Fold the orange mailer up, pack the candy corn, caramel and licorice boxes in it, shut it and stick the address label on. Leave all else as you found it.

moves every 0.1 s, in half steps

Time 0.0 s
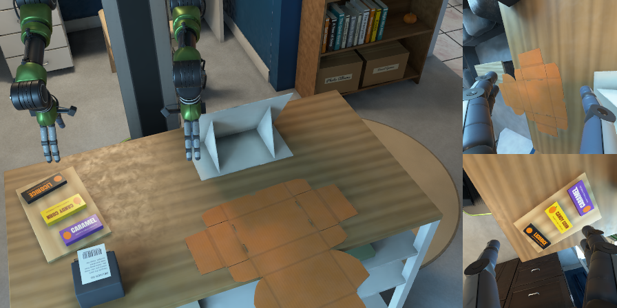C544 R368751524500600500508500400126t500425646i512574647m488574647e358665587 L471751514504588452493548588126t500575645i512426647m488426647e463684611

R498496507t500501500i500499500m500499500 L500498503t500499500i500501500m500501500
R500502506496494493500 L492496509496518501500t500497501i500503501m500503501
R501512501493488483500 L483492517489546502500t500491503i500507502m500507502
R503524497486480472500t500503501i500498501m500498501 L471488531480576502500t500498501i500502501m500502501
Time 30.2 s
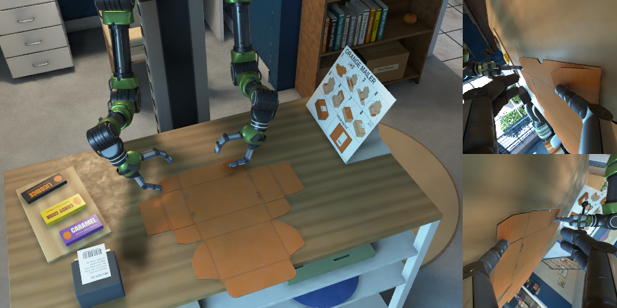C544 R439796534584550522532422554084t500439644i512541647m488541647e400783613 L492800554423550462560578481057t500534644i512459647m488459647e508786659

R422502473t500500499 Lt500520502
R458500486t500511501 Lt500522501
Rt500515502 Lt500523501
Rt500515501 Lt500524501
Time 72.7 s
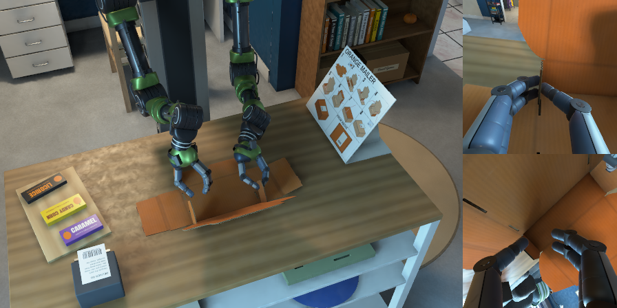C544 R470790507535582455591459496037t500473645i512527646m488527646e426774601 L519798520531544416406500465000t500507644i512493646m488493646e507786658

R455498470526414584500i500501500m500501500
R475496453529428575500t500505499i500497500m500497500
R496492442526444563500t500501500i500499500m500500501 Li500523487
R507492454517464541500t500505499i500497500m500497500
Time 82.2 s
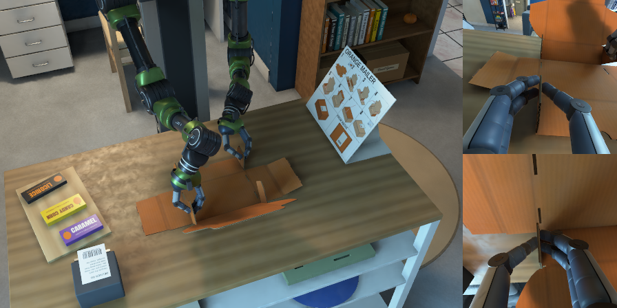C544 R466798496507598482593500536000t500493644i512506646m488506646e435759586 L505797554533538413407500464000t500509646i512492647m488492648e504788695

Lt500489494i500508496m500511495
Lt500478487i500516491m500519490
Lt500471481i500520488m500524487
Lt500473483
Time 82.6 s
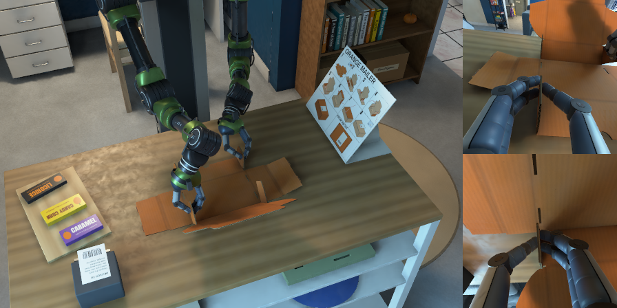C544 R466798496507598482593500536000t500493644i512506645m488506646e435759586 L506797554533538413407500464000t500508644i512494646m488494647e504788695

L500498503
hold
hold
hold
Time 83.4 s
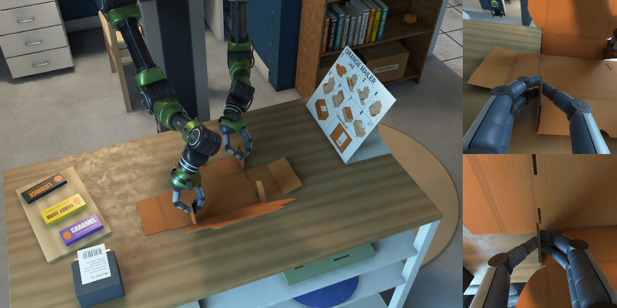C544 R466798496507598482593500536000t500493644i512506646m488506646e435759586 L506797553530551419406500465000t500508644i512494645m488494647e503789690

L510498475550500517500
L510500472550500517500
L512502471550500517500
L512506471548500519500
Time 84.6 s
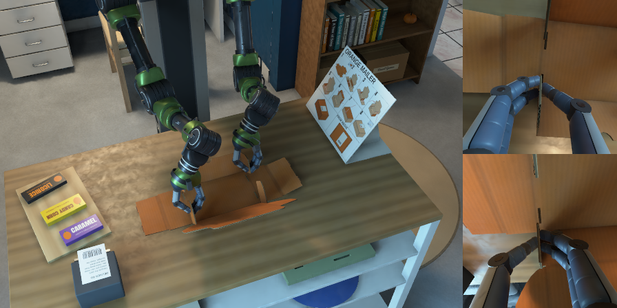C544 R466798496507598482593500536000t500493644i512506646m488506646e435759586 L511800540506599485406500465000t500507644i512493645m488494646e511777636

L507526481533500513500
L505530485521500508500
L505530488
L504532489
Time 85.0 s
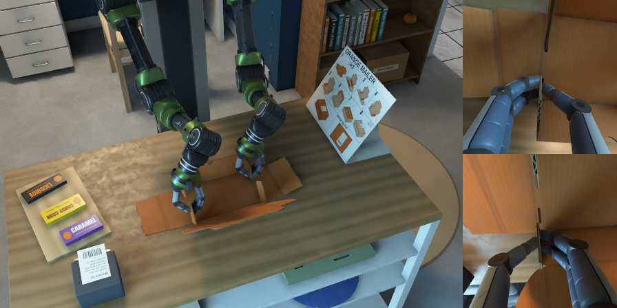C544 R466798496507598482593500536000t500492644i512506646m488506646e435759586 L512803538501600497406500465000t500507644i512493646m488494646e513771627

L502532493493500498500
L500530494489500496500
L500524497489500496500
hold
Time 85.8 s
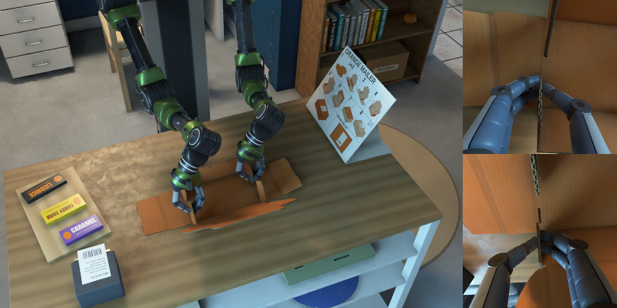C544 R466798496507598482593500536000t500492644i512506645m488506646e435759586 L513806536503600493406500465000t500507644i512493646m488494645e513772629

R494508508489500496500
R491512514478500493500
R489514521472500490500
R490516522472500490500
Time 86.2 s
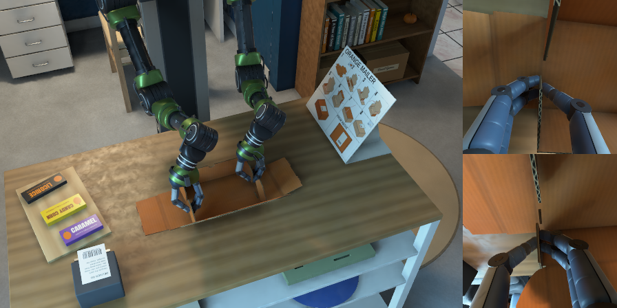C544 R465798498511595471593500536000t500492644i512506645m488506646e432765591 L513806536503600493406500465000t500507644i512493646m488494645e513772629

R490516522475500490500
R490516519475500490500
R490518519476500491500
R490520519476500491500
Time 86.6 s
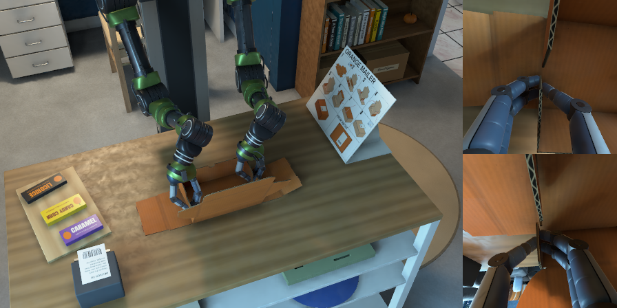C544 R464800500516589457593500536000t500492644i512506645m488506646e428773600 L513806536503600493406500465000t500507644i512493646m488494645e513772629

R492522521476500491500
R493522519476500491500
R493522517474500491500
R492520515469502490500 Li500523487m500522489
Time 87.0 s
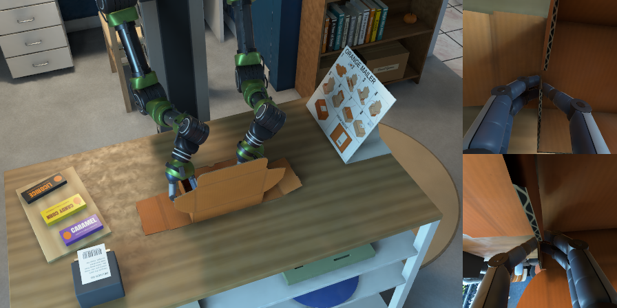C544 R463802502521580444593501536000t500492644i512506646m488506645e423778609 L513806536503600493406500465000t500507644i512493646m488494645e513772629

R495520515469506490500
R499518514474512491500
R505514512482520495500
R508510509492526497500
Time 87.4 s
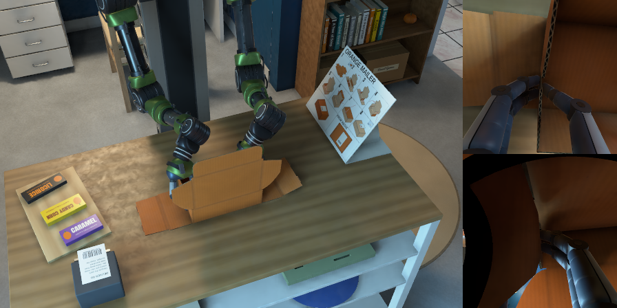C544 R464803504520570431596501529000t500492644i512506646m488506645e420782616 L513806536503600493406500465000t500507644i512493646m488494645e513772629

R510508505497528500500
R510506505500526500500
R505506503
R501506501503510500500
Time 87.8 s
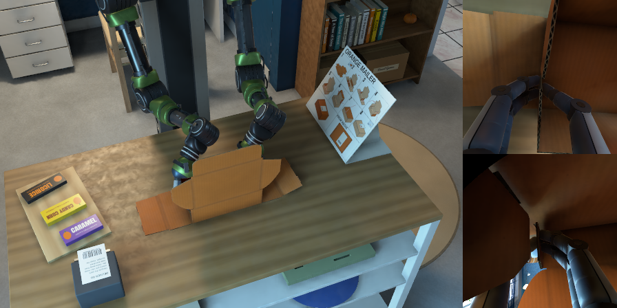C544 R465803504512569428599501517000t500492644i512506646m488506645e423781614 L513806536503600493406500465000t500507644i512493646m488494645e513772629

hold
R499506501
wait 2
Lt500487494i500512494m500511496
Lt500499500i500501500m500501500
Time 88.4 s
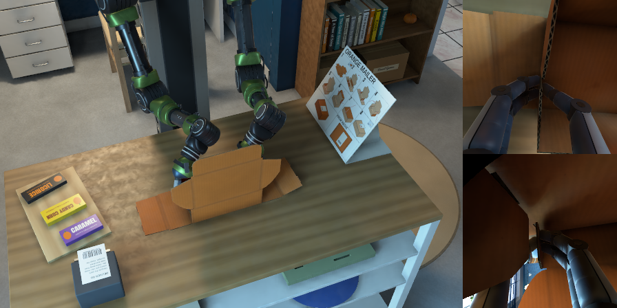C544 R465803504511569428599500516000t500492644i512506646m488506645e424780614 L513806536503600493406500465000t500507644i512493646m488494646e513772629

Lt500501500i500499500m500499500
Lt500502500i500497500m500498500
Lt500503499i500496499m500497499
Lt500508500i500491500m500491500
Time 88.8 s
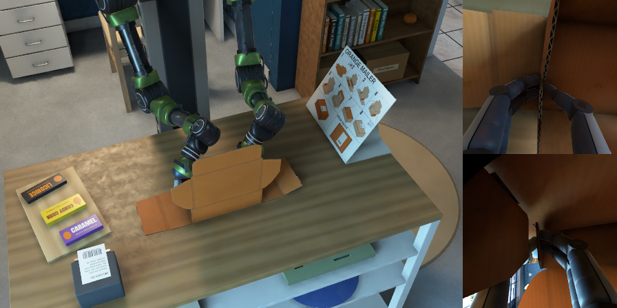C544 R465803504511569428599500515000t500492644i512506646m488506645e424780614 L513807536503600492406500465003t500510644i512490646m488491646e513772630

Lt500510501m500488501
Lt500507501m500489501
Lt500503501m500491501
Lm500493501
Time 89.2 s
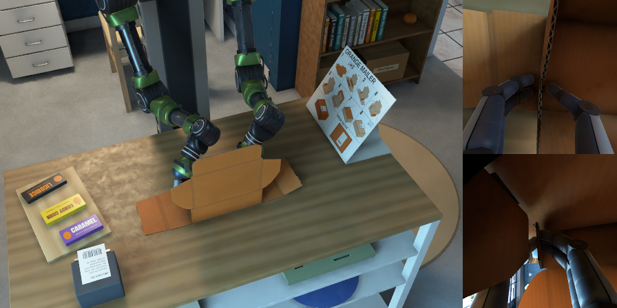C544 R465803504511569428599500515000t500492644i512506646m488506645e424780614 L512807536503600492406500465020t500519645i512482647m488482646e513772630

hold
hold
L499472501t500502501i500498500m500495502
R499508501 L499442501t500505500i500496500m500492501
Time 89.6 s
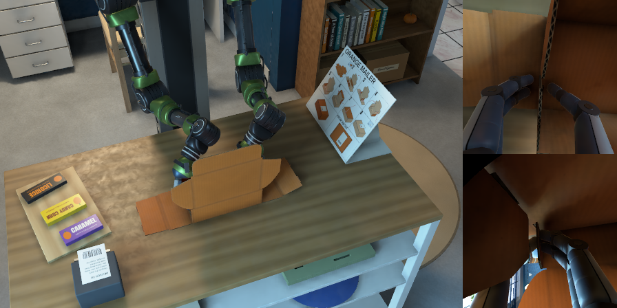C544 R465803504511569428599500515000t500492644i512506646m488506645e424780614 L512805536503600492406500465024t500520646i512481647m488476647e513772630

L500412500i500496500m500497501
L504404499499502499500t500504500i500496500m500500499
L532410493491512492500i500497500
L564426488480524486500t500504500i500495500m500499500
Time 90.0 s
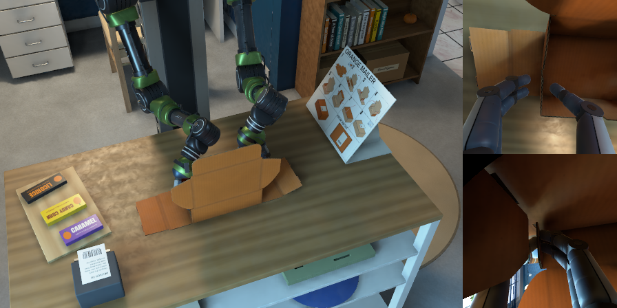C544 R465803504511569429599500515000t500492644i512506646m488506645e424780614 L515790536505599488405501468032t500525646i512477647m488475646e514769626

L601446491468540475500m500498500
L625468496458552468500t500504500i500496500m500497500
L640494504451564460500t500504500i500496500m500496500
L642514510447574456500
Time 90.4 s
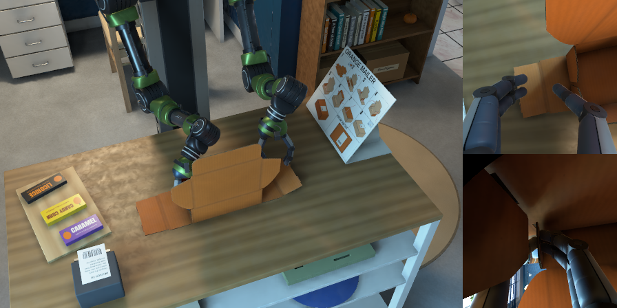C544 R465803504511569429599500516000t500492644i512506646m488506645e424780614 L536785534515591461401515497041t500530646i512471647m488472647e520770628

L634530512445580453500t500504500i500496500m500496500
L617540511446584451500i500496500m500496500
L597546507448586450500t500504500i500496500m500495500
L579550505451586450500i500497500
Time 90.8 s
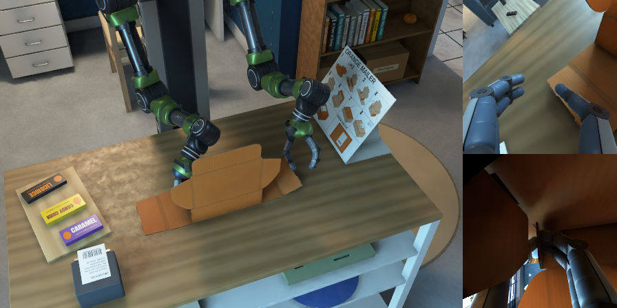C544 R465803504511569429599500516000t500492644i512506646m488506645e424780614 L556791535510569429417546533050t500534646i512467647m488467647e526775639

L559548501456580453500t500509500i500491500m500491500
L541542498464568460500
Ri500478487m500478487 L523526499476546473500
L508514501m500498500
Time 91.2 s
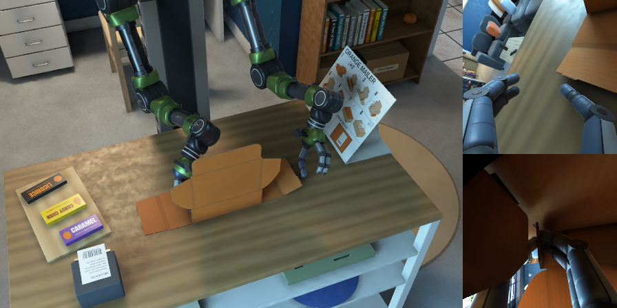C544 R465803504511569429599500516000t500492644i512506646m488506645e424780614 L563798535494553416444568547065t500542646i512459647m488459647e529776643

hold
L497500500
hold
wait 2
L488510495
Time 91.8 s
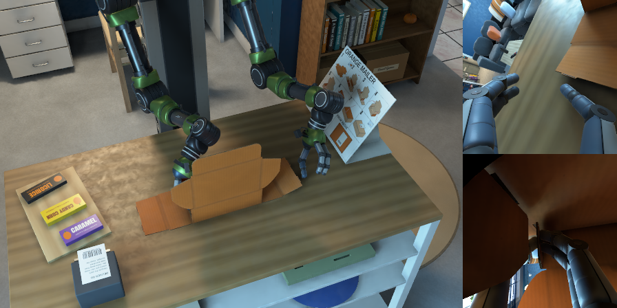C544 R465803504511569429599500516000t500492644i512506646m488506645e424780614 L563798534493553415446569548066t500542646i512459647m488459647e530776643

L475520487
L461520483
L454508482
L454494484503498503500
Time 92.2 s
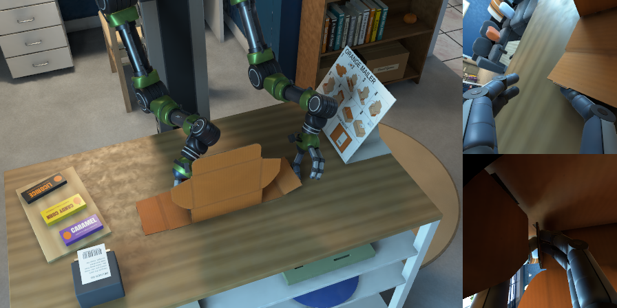C544 R465803504511569429599500516000t500492644i512506646m488506645e424780614 L557801532493553415446569548066t500542646i512459647m488459647e527777643

L460482485505494512500
L468474488507484532500
L479470492507474553500
L485470498506464583500
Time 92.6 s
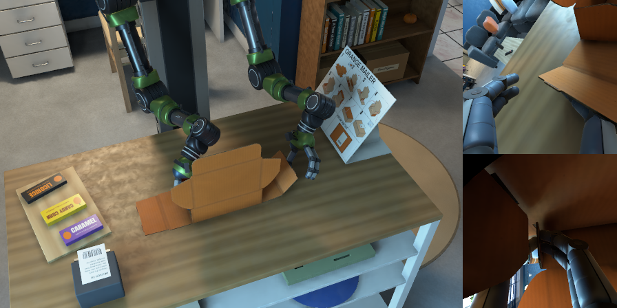C544 R465803504511569429599500516000t500492644i512506646m488506645e424780614 L552797530491555417428555544066t500542646i512459647m488459647e527776641

L486470499506456607500
L476470500510450614500
L463468501516448606500
L448466498523448589500
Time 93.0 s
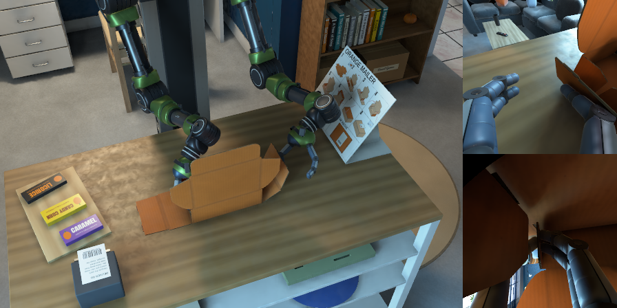C544 R465803504511570429599500515000t500492644i512506646m488506645e424780614 L548792529483552416402498519065t500542646i512459647m488459647e529777644

L436464498528448574500
L425462494529450560500
L417464493530454549500
L410468486525464534500t500502500
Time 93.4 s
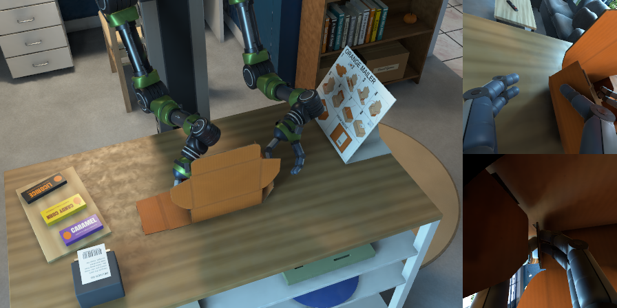C544 R465803504511569429599500515000t500492644i512506646m488506645e424780614 L536786528487561422408464488065t500541646i512459647m488459647e522780648

L406474481520474520500
L408486477514480509500
Ri500477486m500478488 L415494479510484505500
L441500485505488503500t500502500
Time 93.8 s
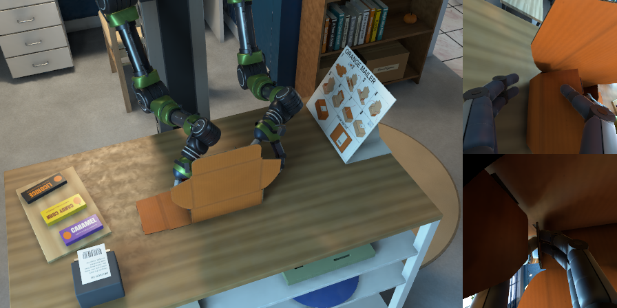C544 R465803504510569429599500515000t500492644i512506646m488506645e424780614 L522784525492567426413459473065t500542645i512459647m488459647e516782648

L468500494
L487502498500498500500t500502500
hold
hold
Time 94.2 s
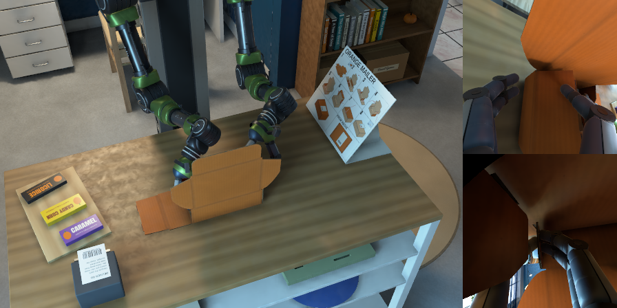C544 R465803504510569429599500515000t500492644i512506646m488506645e424780614 L519784524493567426413459471065t500542645i512459647m488459647e514782649

L499500501t500502500
L495510497500498497500t500504500i500499500m500498500
L486526491499494496500
L478540487499492496500t500497500i500502500m500502500
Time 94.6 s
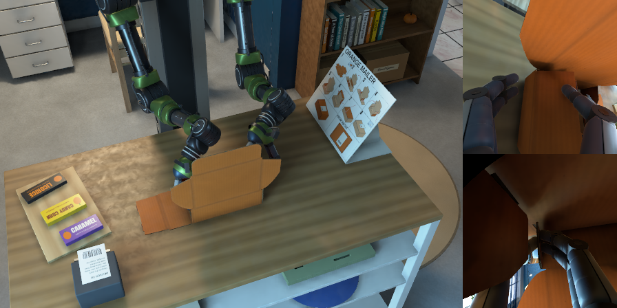C544 R465803504510569429599500515000t500492644i512506646m488506645e424780614 L518787523495567426413460470069t500544645i512459647m488458647e514782649

L477544489t500485498i500510499m500511499
L481540490t500477496i500516498m500517498
L488536495500500497500t500468491i500524495m500524495
L490532498499500499500t500476494i500519496m500519496
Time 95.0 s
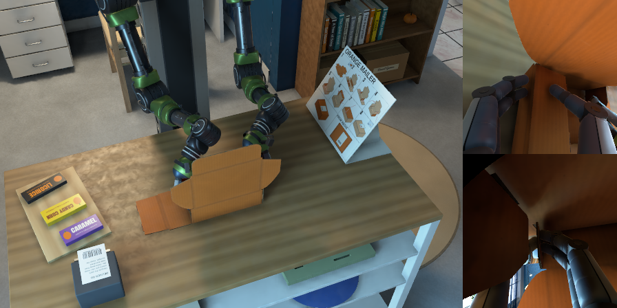C544 R465803504510569429599501515000t500492644i512506646m488506645e424780614 L515793522497566425413461469024t500519641i512479644m488476644e512783650

L496528501499500501500t500483496i500514497m500515497
L496528501501500499500t500495500i500505500m500510499
L492530499505500490500t500500502i500501501m500507500
L487532498510500481500t500500501i500499501m500503500
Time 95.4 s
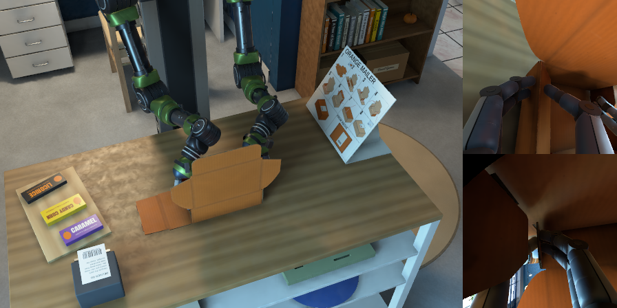C544 R465803504511569429599500515000t500492644i512506646m488506645e424780614 L516796522500566425412464468016t500515641i512485643m488479644e511783651

L487534498512500474500t500500499i500499499m500499499
L489532496512500471500t500498498i500501499m500500499
L492530499512500471500
L496528501512500474500t500499502i500502501m500504501
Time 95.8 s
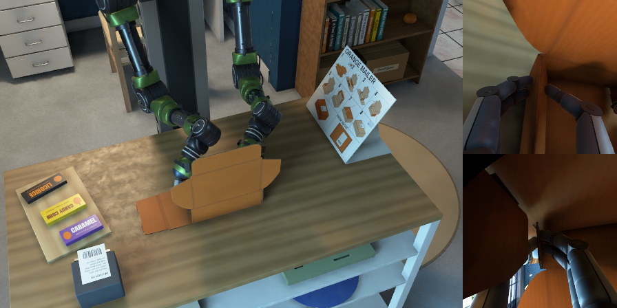C544 R465803504510569429599500515000t500492644i512506646m488506645e424780614 L515801522511570430408481466019t500515640i512481643m488477644e510783650

L500526503510500478500t500489498i500511498m500512498
L505526503508500482500t500480492i500520494m500519495
L507526505m500517495
L503528503508500485500t500491496i500508497m500506498
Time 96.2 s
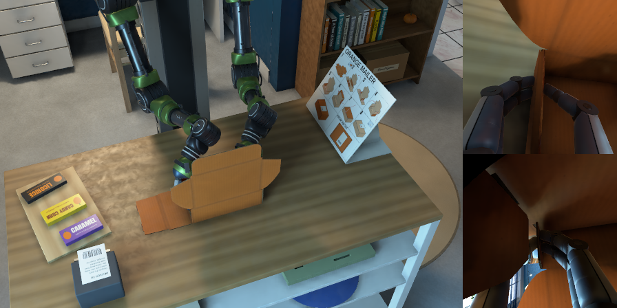C544 R465803504510569429599500515000t500492644i512506646m488506645e424780614 L516803522518571432406491466010t500512641i512486643m488484643e509783649

L493530501513500472500t500503501i500496501m500496501
L489528499515500468500t500500502i500501502m500500502
L490516498510500475500t500489496i500511497m500510498
Lt500478489i500522492m500519493
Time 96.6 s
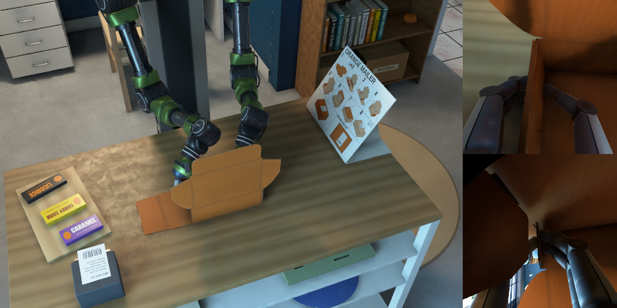C544 R465803504510569429599500515000t500492644i512506646m488506645e424780614 L515806522529571437406508465010t500511642i512483645m488483644e507782648

Lt500481489i500522491m500518493
Ri500476486m500479489 Lt500482491i500523491m500518493
hold
hold
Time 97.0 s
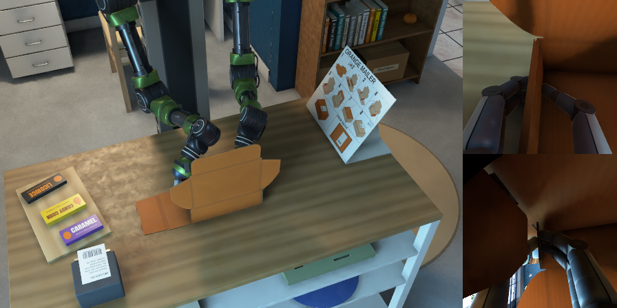C544 R465803504511569429599500515000t500492644i512506646m488506645e424780614 L516807522531571437407509465006t500508641i512485645m488486644e507782648

hold
hold
L499498501495502515500
L503498503490502531500
L507496505486502542500
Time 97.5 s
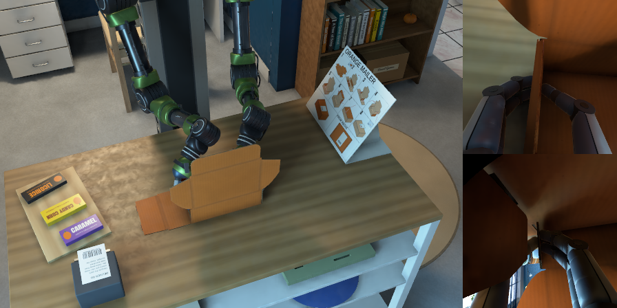C544 R465803504510569429599500515000t500492644i512506646m488506645e424780614 L515806522524572435406500465006t500509642i512486645m488485644e508782648

L511496506484502546500
L512496505480504547500
L511496506480504541500t500481489i500517492m500517493
L505496503492502515500t500479488i500517493m500518493
